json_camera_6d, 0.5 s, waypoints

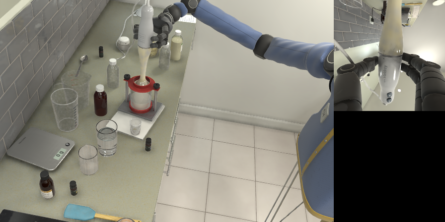R -85 -290 1444, -42 57 -71, 90 35 -26, 51, tips 0 -36 176, 15 37 178, -15 37 178. Base. Camera 2022, 8 -75 -66
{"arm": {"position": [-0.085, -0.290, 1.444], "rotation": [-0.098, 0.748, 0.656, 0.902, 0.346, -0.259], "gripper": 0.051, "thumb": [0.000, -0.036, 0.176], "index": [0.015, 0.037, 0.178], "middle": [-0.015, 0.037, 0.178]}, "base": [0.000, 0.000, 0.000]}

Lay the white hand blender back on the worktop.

{"arm": {"position": [-0.083, -0.329, 1.402], "rotation": [-0.088, 0.728, 0.679, 0.902, 0.348, -0.256], "gripper": 0.036, "thumb": [0.000, -0.006, 0.165], "index": [0.015, 0.013, 0.171], "middle": [-0.015, 0.013, 0.171]}, "base": [0.000, 0.000, 0.000]}
